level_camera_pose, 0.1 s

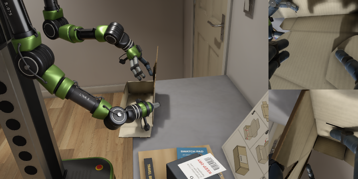R 21 604 943, 33 47 82, -90 41 13, 66, tips 0 -20 147, 12 37 147, -12 89 140. L 11 493 1056, 43 76 -48, 46 27 84, 82, tips 0 49 145, 12 -50 147, -12 -50 146. Base. Camera 1423, -4 47 88, 100 9 0
R505651486533547582410541513066t500500500i500500500m500500500 L503623514543576452546527584082t500500500i500500500m500500500 B500500500

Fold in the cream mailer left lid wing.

R505652486534548581411544512068t500500499i500499501m500508494 L504624513543576452547527584083t500501501
